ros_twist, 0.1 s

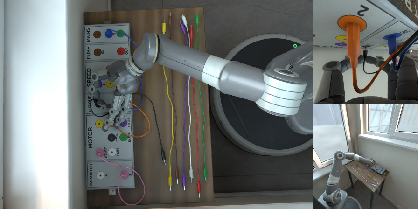R 733 -226 75, 84 15 -53, -12 99 10, 3, tips 0 -16 161, 30 95 176, 0 10 161, -30 94 176. Base. Camera 614 12 1373, -4 -11 -99, -90 43 -1

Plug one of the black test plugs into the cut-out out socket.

twist: {linear: {x: 0.004, y: 0.005, z: -0.009}, angular: {x: 0.05, y: 0.06, z: -0.01}}
gripper: {position: 0.000}
thumb: {thumb_x: 0.000, thumb_y: 0.000, thumb_z: 0.000}
index: {index_x: 0.000, index_y: 0.000, index_z: 0.000}
middle: {middle_x: 0.000, middle_y: 0.000, middle_z: 0.000}
ring: {ring_x: 0.000, ring_y: 0.000, ring_z: 0.000}
cmd_vel: {linear: {x: 0.000, y: 0.000}, angular: {z: 0.00}}
